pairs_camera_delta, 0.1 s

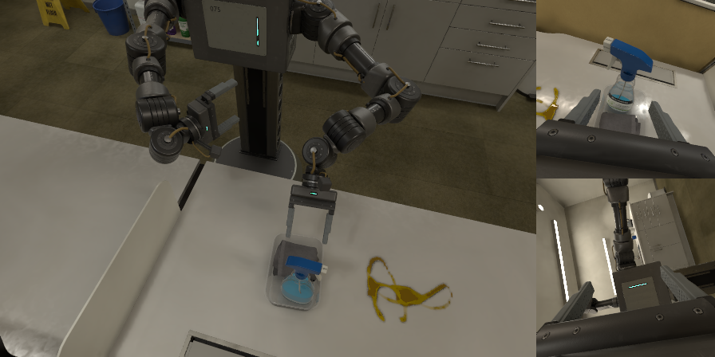R -91 -195 828, 69 -58 44, -3 58 81, 110. L 96 142 799, -16 99 -1, -98 -16 12, 80. Camera 1694, 0 -59 -81

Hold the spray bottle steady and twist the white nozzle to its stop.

R: position x=+0 y=+0 z=+0 | L: position x=+4 y=-22 z=-1 rotation rx=+0.5 ry=+0.0 rz=+0.0 grip=+30
